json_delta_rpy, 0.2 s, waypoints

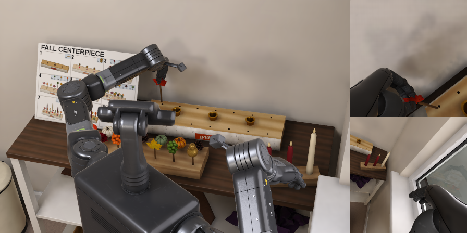R 188 -261 460, 0 0 -100, 100 0 0, 96, tips 15 -12 123, 21 106 124, 4 106 125, -13 107 122, -28 104 102. L 572 557 180, -3 23 -97, -86 -51 -10, 0, tips 15 -40 125, 24 -55 125, 7 -56 125, -10 -43 56, -22 -42 51. Base. Camera -560 -802 1446, 51 58 -63, 72 -69 -6

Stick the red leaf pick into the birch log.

{"right": {"position": {"x": -0.1, "y": 0.0, "z": 0.0}, "rotation": {"roll": 0.0, "pitch": 0.1, "yaw": 0.0}, "thumb": {"thumb_x": 0.0, "thumb_y": 0.1, "thumb_z": 0.0}, "index": {"index_x": 0.0, "index_y": -0.1, "index_z": 0.0}, "ring": {"ring_x": 0.0, "ring_y": -0.1, "ring_z": 0.0}}, "left": {"position": {"x": 6.6, "y": 4.3, "z": -7.3}, "rotation": {"roll": 0.4, "pitch": -0.4, "yaw": 0.0}, "thumb": {"thumb_x": 1.8, "thumb_y": -12.8, "thumb_z": -4.2}, "index": {"index_x": -1.7, "index_y": 6.7, "index_z": -2.5}, "middle": {"middle_x": -0.6, "middle_y": 5.9, "middle_z": -2.6}, "ring": {"ring_x": -0.1, "ring_y": -0.3, "ring_z": -0.2}, "little": {"little_x": 0.7, "little_y": 0.8, "little_z": 0.7}}, "base": {"forward": 0.0, "left": 0.2, "turn_left": 0.0}}
